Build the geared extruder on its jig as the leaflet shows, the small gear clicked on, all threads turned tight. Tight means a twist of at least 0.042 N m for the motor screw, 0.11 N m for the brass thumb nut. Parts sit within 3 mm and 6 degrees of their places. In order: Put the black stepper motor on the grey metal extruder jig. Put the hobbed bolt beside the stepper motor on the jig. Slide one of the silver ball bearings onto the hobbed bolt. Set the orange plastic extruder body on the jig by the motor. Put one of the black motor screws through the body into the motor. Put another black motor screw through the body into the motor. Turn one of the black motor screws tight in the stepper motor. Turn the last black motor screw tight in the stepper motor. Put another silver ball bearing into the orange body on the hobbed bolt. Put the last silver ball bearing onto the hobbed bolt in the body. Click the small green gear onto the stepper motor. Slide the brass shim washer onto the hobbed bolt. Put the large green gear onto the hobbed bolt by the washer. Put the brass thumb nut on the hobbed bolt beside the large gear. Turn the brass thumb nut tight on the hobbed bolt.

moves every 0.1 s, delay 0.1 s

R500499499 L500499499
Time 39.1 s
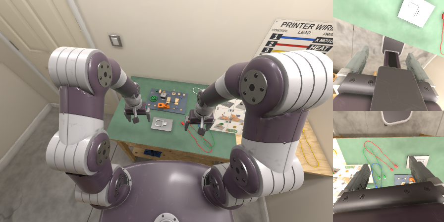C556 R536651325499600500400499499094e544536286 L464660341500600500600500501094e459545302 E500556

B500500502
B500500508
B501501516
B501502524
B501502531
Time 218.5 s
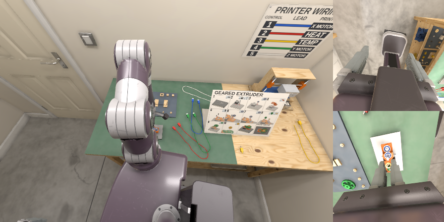C558 R478685338501600500495500400015e479559326 L386660215500600500518500598094e429550200 E421558

R504512499
R502509499
R501506499
R500504499
R500507499
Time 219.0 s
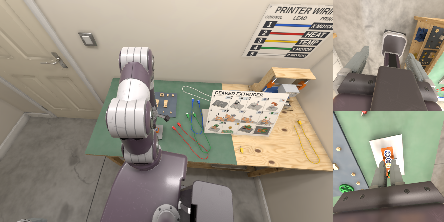C558 R479691337501600500495500400015e480564327 L386660215500600500518500598094e429550200 E421558

R500510500
R500510500
R500509499
R500507499
R501504499
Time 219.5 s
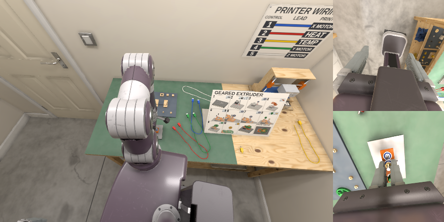C558 R479696337501600500495500400015e480570327 L386660215500600500518500598094e429550200 E421558

hold
R500500500
hold
hold
hold
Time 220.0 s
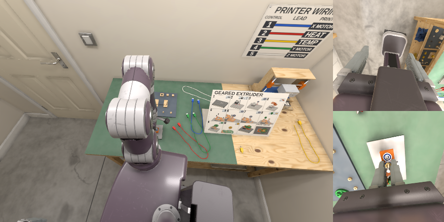C558 R479697338501600500495500400015e480570327 L386660215500600500518500598094e429550200 E421558

R500500500500500500531
hold
hold
hold
hold
hold
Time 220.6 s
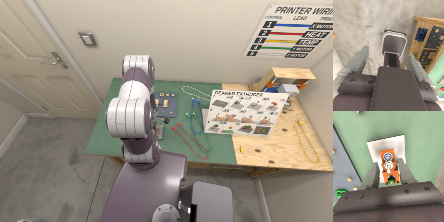C558 R479697338501600500495500400046e480571327 L386660215500600500518500598094e429550200 E421558

R501491499
R500482499
R498474502
R495470509
R488475524
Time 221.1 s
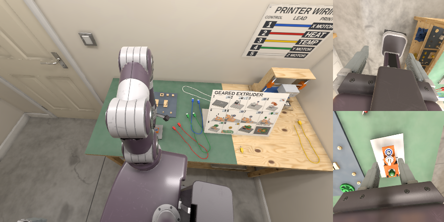C558 R478687340501600500495500400046e479560328 L386660215500600500518500598094e429550200 E421558

R480483539
R474492548
R472500551500501501500
R472507551
R472512551
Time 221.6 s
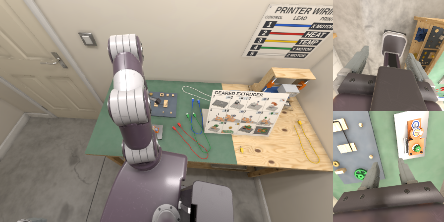C558 R464684365501600499494499400046e470562337 L386660215500600500518500598094e430550200 E421558

R472515551
R474516549501501500500
R478517544
R481518537
R486518527
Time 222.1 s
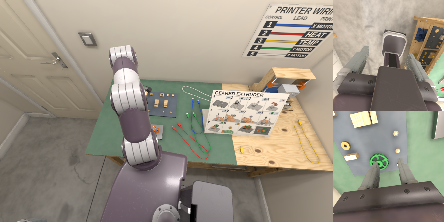C558 R450694390501600498493499400046e462581349 L386660214500600500518500598094e430550200 E421558

R491518519502500501500
R496514510
R499510503
hold
R501500500
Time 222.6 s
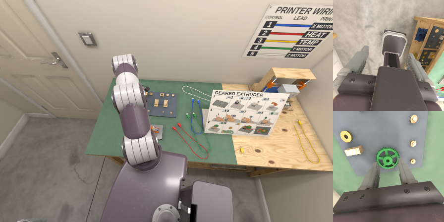C558 R446701395500600500493500400046e460589353 L386660214500600500518500598094e430550200 E421558

hold
hold
R501504499500501500491
R502510500
R502512500
R501511500
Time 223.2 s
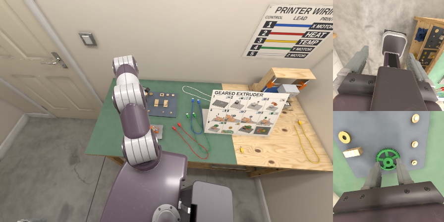C558 R447704396500600500492500400037e460593354 L386660214501600500518500598094e430550200 E421558

R501509499
R501505499
hold
R500499499
hold
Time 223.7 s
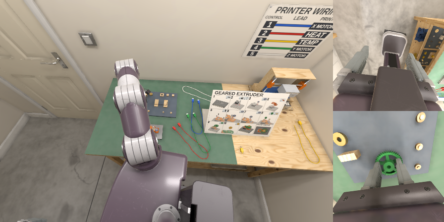C558 R447708396500600500492500400037e460596354 L386660214500600500518500598094e429550200 E421558

hold
R501499499500500501500
hold
R501499498500500500463
hold
hold
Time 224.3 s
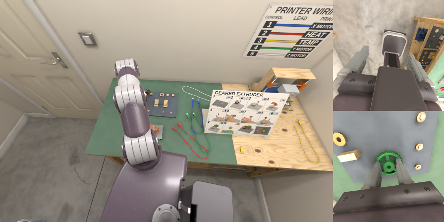C558 R447708396500600500492500400025e460596354 L386660214500600500518500598094e429550200 E421558

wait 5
R501498499
hold
hold
R501491498
R501482497
R505473490
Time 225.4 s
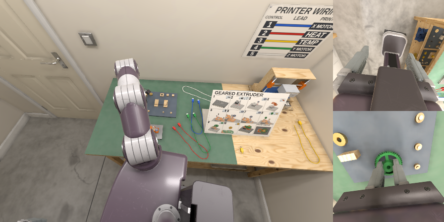C558 R447706395500600500492500400025e461592353 L386660214501600500518500598094e430550199 E421558

R510467481
R516466468
R521468458
R524471453499500500500
R526473451
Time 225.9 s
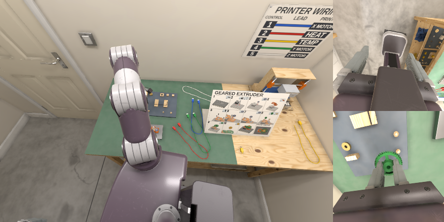C558 R455689381499600501492501400025e466569343 L386660214501600500518500598094e429550200 E421558

R526476450
R526478449498499500500
R525482449
R526487449
R524495454
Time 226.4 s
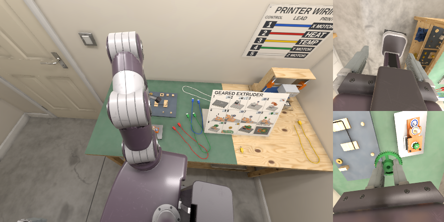C558 R470677354499600501493501400025e475553327 L386660215501600500518500598094e429550200 E421558

R520503461
R515510470
R511514478
R506512488
R503509494
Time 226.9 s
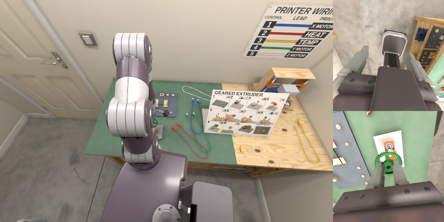C558 R479681338500600500493500400025e480555326 L386660215500600500518500598094e429550200 E421558

R501505497
hold
hold
hold
R501506499500499501500
R501512500
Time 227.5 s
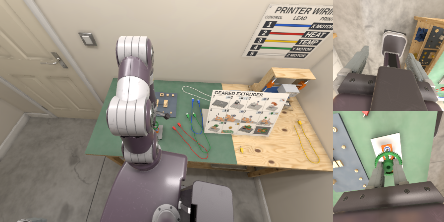C558 R479683337500600500493500400025e480558326 L386660215500600500518500598094e429550200 E421558

R500510500
R500507499
R500505499
R501503499
hold
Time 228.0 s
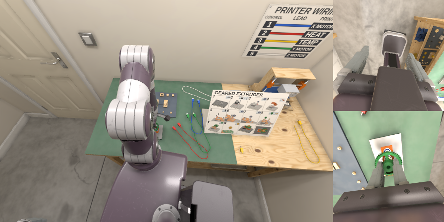C558 R479689337499600499494499400025e481562325 L386660215500600500518500598094e429550200 E421558

hold
R500499499
hold
hold
hold
hold
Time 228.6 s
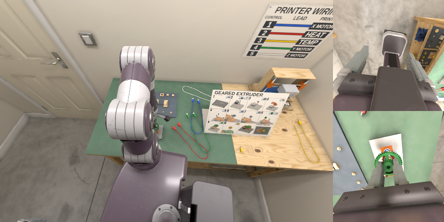C558 R479689337499600500494499400025e481562325 L386660215500600500518500598094e429550200 E421558

R500500500
hold
R500499499
hold
hold
R500505499
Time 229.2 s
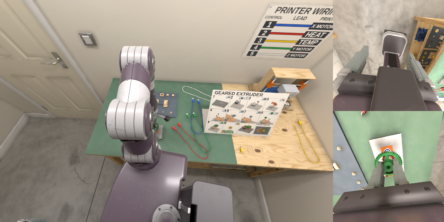C558 R479689337499600500494499400025e481563326 L386660215500600500518500598094e429550200 E421558

R500510499
R500510499
R500507500
R500505500
R500503499
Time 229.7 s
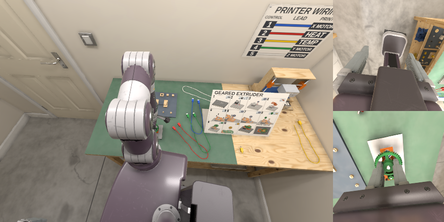C558 R479694337499600499494499400025e480568326 L386660215500600500518500598094e429550200 E421558

R501501499
hold
hold
R500500499
hold
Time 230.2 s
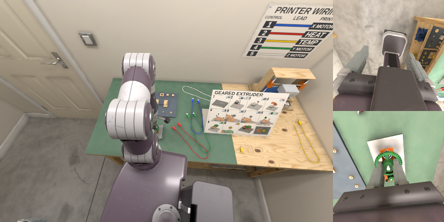C558 R479695338499600500494500400025e480568326 L386660215500600500518500598094e429550200 E421558

R500500499500500500521
hold
hold
hold
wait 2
R500491499
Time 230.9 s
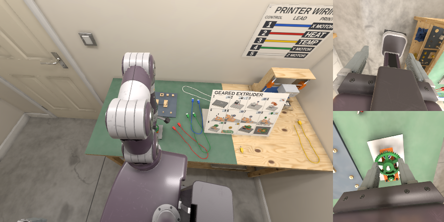C558 R479695337499600500494500400046e480568327 L386660215500600500518500598094e429550200 E421558

R500481501
R498474513
R496473526
R495482542
R493491557500499499500
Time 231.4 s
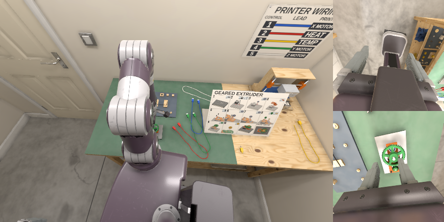C558 R478684346499600500494500400046e479558330 L386660215500600500518500598094e429550200 E421558

R492498563500498499500
R492504563500498500500
R492510563501498500500
R492514562501498500500
R493516562501498500500
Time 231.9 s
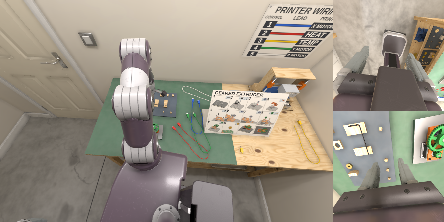C558 R472686380500600499497499400046e476571345 L386660215500600500518500598094e429550200 E421558

R493517561502498500500
R494518555502498500500
R495520548
R496521536
R497520525
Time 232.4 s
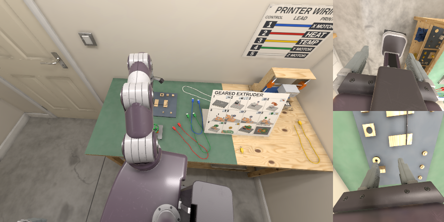C558 R468697410500600498500498400046e474597358 L386660214500600500518500598094e429550199 E421558

R498516513
R500511505
R501505501
hold
R500499499
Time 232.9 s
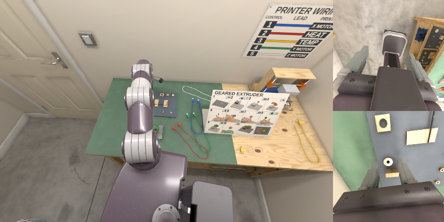C558 R467704415500600499500499400046e474605359 L386660214500600500518500598094e429550200 E421558

hold
R500500499500500500490
R500504499
R500508500501500500500
R500510500
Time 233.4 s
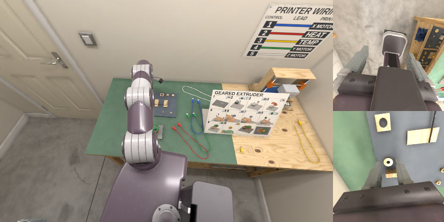C558 R467705415500600500500500400036e473607360 L386660214500600500518500598094e429550200 E421558

R500511499
R500508499
R500505498
R500502499
hold
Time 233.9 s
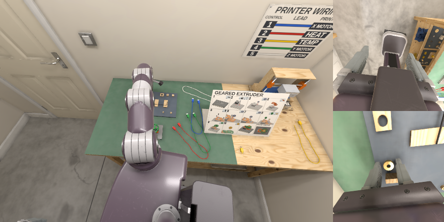C558 R466710415500600500500500400036e473611360 L386660214500600500518500598094e429550200 E421558

hold
hold
R501498499500500500464
hold
hold
hold
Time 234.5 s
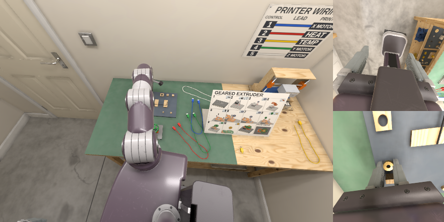C558 R466710416500600500500500400024e473611360 L386660214500600500518500598094e429550200 E421558

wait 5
R501498498
hold
hold
hold
R500492499
R500485497
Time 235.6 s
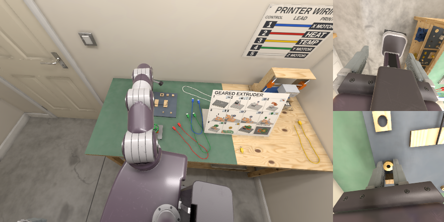C558 R466710415500600500500500400024e473610360 L386660214500600500518500598094e429550200 E421558

R502483490500499500500
R503483481500497500500
R504480468500493500500
R506475456499488500500
R507472447498479500500
